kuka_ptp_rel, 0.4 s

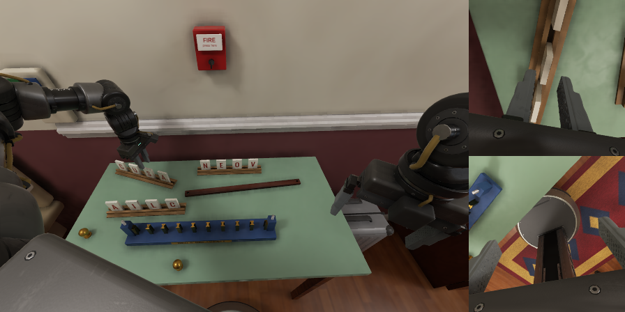R joints 141 23 -112 138 -54 30 -144, 362 -150 335, 0 0 -100, -18 -98 0, 110. L joints 107 64 -126 90 -68 7 29, 487 542 107, -1 0 -100, -100 -6 1, 26. Torso joints 774. Head 20 45. Camera 145 29 654, 66 24 -72, 34 -94 0

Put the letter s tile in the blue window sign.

R: PTP_REL {A1 -0.01, A2 -0.15, A3 0.00, A4 -0.23, A5 -0.02, A6 0.12, A7 -0.07}
L: PTP_REL {A1 -0.33, A2 -0.08, A3 0.00, A4 -0.31, A5 0.31, A6 0.00, A7 -0.16}
L: GRIP(21.3)
